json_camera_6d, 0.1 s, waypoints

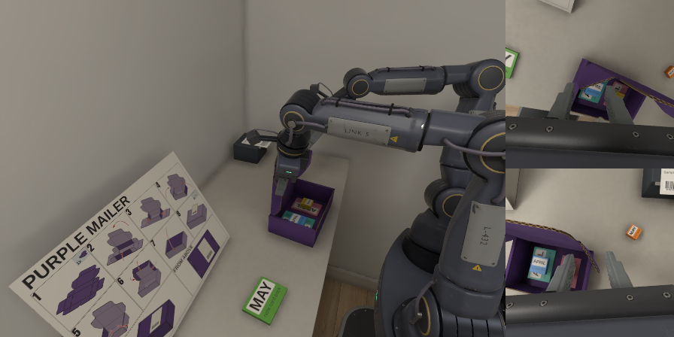R 178 -86 902, -51 68 53, 20 -51 84, 42. L 71 37 717, -11 66 74, 13 -73 67, 42. Base. Camera 628, 0 -84 -54
{"right": {"position": [0.178, -0.086, 0.902], "rotation": [-0.841, -0.528, -0.122, 0.196, -0.506, 0.840], "gripper": 0.042}, "left": {"position": [0.071, 0.037, 0.717], "rotation": [-0.986, -0.169, 0.010, 0.132, -0.728, 0.673], "gripper": 0.042}, "base": [0.000, 0.000, 0.000]}

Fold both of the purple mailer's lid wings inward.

{"right": {"position": [0.176, -0.101, 0.929], "rotation": [-0.800, -0.404, -0.444, -0.220, -0.491, 0.843], "gripper": 0.042}, "left": {"position": [0.053, 0.055, 0.713], "rotation": [-0.950, 0.312, 0.024, -0.247, -0.794, 0.555], "gripper": 0.042}, "base": [0.000, 0.000, 0.000]}
